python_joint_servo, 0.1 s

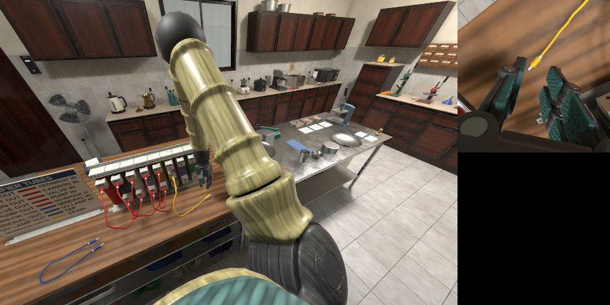R joints 132 15 -23 116 26 -16 24, 581 -491 155, 0 -1 -100, 97 26 0, 30. Torso joints 824. Base. Head -54 36. Camera 102 -72 844, 48 -65 -59, -81 -59 0
arm.servo_j([2.306, 0.260, -0.393, 2.025, 0.447, -0.280, 0.424])
arm.gripper.move(0.030)
torso.move(0.824)
base.move(0.000, 0.000, 0.000)
head.move(-0.936, 0.636)

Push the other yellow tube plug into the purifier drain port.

arm.servo_j([2.237, 0.285, -0.356, 2.001, 0.484, -0.229, 0.455])
